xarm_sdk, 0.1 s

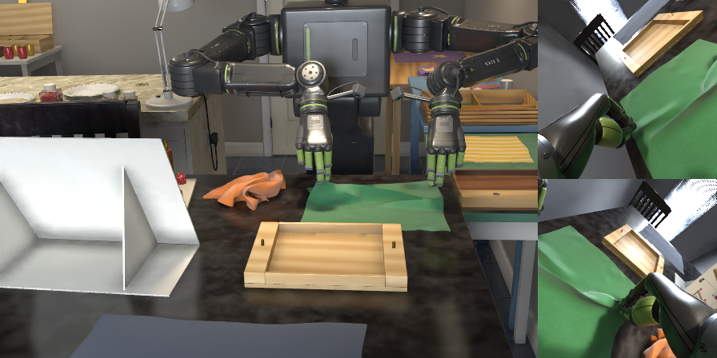R 486 -13 972, 0 1 -100, 100 9 0, 0, tips 15 42 124, 23 45 124, 7 51 125, -10 40 60, -21 40 54. L 490 225 966, 1 0 -100, -100 9 0, 0, tips 15 -44 123, 23 -48 125, 6 -46 124, -10 -40 59, -21 -40 53. Base. Camera 1840 70 1482, -93 -14 -35, -13 99 -4
right.set_servo_cartesian([485.6, -12.6, 971.7, 179.9, -0.5, 95.2])
right.set_gripper_position(0)
right.move_thumb(15.0, 41.6, 124.3)
right.move_index(22.9, 45.4, 124.0)
right.move_middle(7.0, 50.8, 125.2)
right.move_ring(-9.5, 40.1, 59.7)
right.move_little(-21.2, 40.0, 54.2)
left.set_servo_cartesian([490.4, 225.2, 966.4, -179.7, 0.3, -95.1])
left.set_gripper_position(0)
left.move_thumb(15.1, -44.4, 122.6)
left.move_index(23.0, -48.4, 125.1)
left.move_middle(5.9, -46.2, 123.7)
left.move_ring(-9.6, -40.1, 59.0)
left.move_little(-21.3, -40.0, 53.1)
base.move(0.0, 0.0, 0.0)

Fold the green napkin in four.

right.set_servo_cartesian([487.2, -12.1, 973.9, 179.9, -0.5, 95.1])
right.set_gripper_position(4)
right.move_thumb(19.2, 75.2, 106.4)
right.move_index(18.5, 32.6, 117.9)
right.move_middle(4.2, 35.9, 116.1)
right.move_ring(-9.5, 41.1, 56.7)
right.move_little(-21.2, 41.0, 52.2)
left.set_servo_cartesian([491.9, 224.5, 968.3, -179.7, 0.3, -95.0])
left.move_thumb(19.1, -70.4, 108.6)
left.move_index(19.0, -34.4, 118.1)
left.move_middle(4.9, -36.2, 116.7)
left.move_ring(-9.6, -41.1, 56.9)
left.move_little(-21.2, -40.8, 51.9)
base.move(0.0, 0.1, 0.0)
